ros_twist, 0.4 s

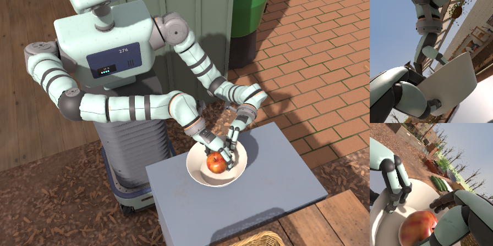R 614 182 125, 22 11 -97, 88 41 25, 72, tips 13 -3 104, 18 81 106, 3 81 105. L 577 239 103, 53 -52 -67, -47 47 -74, 0, tips 13 -35 102, 18 -45 104, 3 -49 104. Camera 1073 -66 931, -60 20 -77, 36 93 -5

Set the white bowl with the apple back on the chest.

right_twist: {linear: {x: 0.000, y: 0.000, z: 0.007}, angular: {x: 0.00, y: 0.00, z: 0.00}}
right_gripper: {position: 0.072}
right_thumb: {thumb_x: 0.000, thumb_y: 0.000, thumb_z: 0.000}
right_index: {index_x: 0.000, index_y: 0.000, index_z: 0.000}
right_middle: {middle_x: 0.000, middle_y: 0.000, middle_z: 0.000}
left_twist: {linear: {x: 0.000, y: 0.000, z: 0.000}, angular: {x: 0.00, y: 0.00, z: 0.00}}
left_gripper: {position: 0.000}
left_thumb: {thumb_x: 0.002, thumb_y: -0.003, thumb_z: 0.001}
left_index: {index_x: 0.002, index_y: -0.001, index_z: 0.003}
left_middle: {middle_x: 0.000, middle_y: 0.000, middle_z: 0.000}
